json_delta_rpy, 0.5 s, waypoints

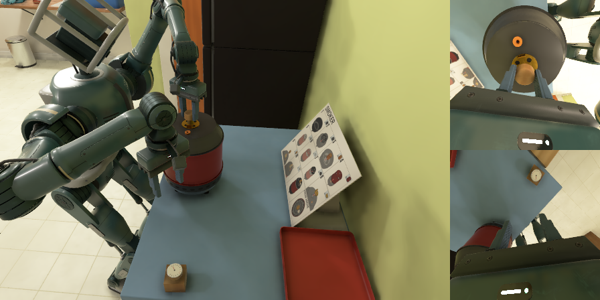R 422 -293 304, 0 0 -100, -50 -87 0, 58. L 366 21 309, 0 1 -100, -95 30 1, 36. Base. Camera 660 -734 803, -17 76 -62, 97 24 2

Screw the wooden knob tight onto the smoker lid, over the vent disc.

{"left": {"position": {"x": 0.3, "y": 0.3, "z": -0.7}, "rotation": {"roll": -0.6, "pitch": 0.4, "yaw": -38.9}, "grip": 0.00}, "base": {"forward": -0.1, "left": -0.2, "turn_left": 0.0}}
